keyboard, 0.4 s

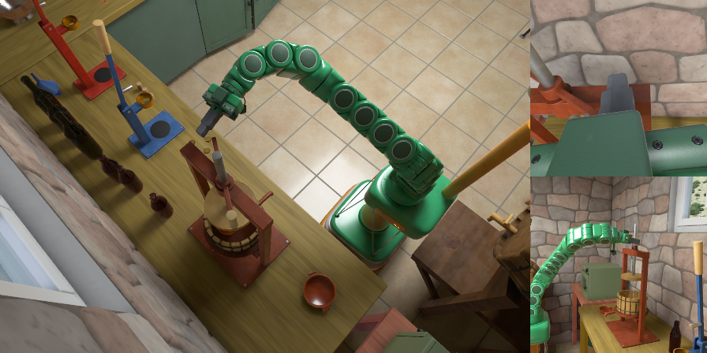R -164 813 480, -56 18 -81, -82 1 57, 0. Camera 2294, 0 92 40, 100 0 0

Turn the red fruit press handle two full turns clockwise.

> a10 f25 w10 q1
